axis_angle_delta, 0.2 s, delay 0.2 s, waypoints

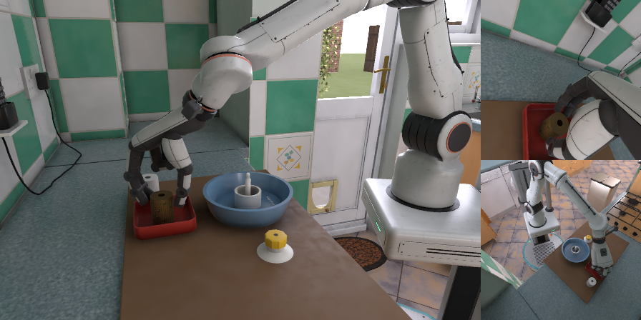R 664 266 74, 0 1 -100, 99 -15 0, 54, tips 21 29 177, 34 104 178, 9 104 177, -14 58 87, -31 57 79. Base. Camera 417 819 375, 14 -92 -36, -99 -15 0

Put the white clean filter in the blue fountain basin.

position: 0.7 -1.0 3.7; rotation: 0.50 0.82 0.27 0.2; gripper: 5.8; thumb: 0.1 -0.2 0.0; index: 0.0 0.2 0.0; middle: 0.0 0.2 0.0; ring: 0.0 0.0 0.5; little: 0.1 -0.2 0.5
base: 0.0 0.1 0.0
